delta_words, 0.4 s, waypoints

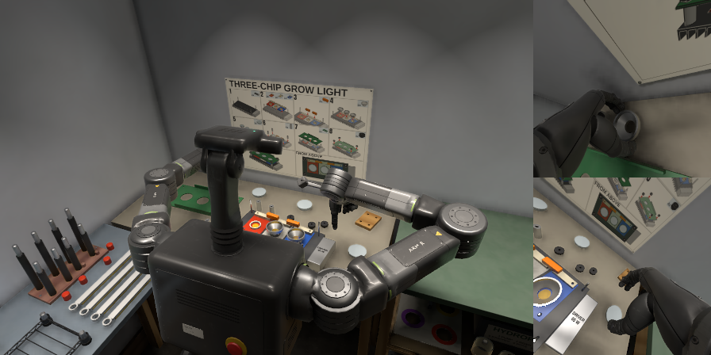R 173 744 897, 0 100 0, 42 0 91, 67, tips 15 6 124, 24 87 126, 6 87 125, -10 40 66, -21 39 60. L -260 861 1347, 1 100 0, 10 0 -100, 65, tips 15 -7 124, 23 -89 126, 6 -86 126, -10 -40 66, -22 -39 59. Base. Camera 896, -4 54 84, 100 7 0

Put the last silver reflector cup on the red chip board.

R right 0 tipaway 0 open 1t500500500i500500500m500500500r500500500l500500500 L down 2 tipaway 0 close 11t500496500i501505500m500505500r500500500l500500500 B500500500
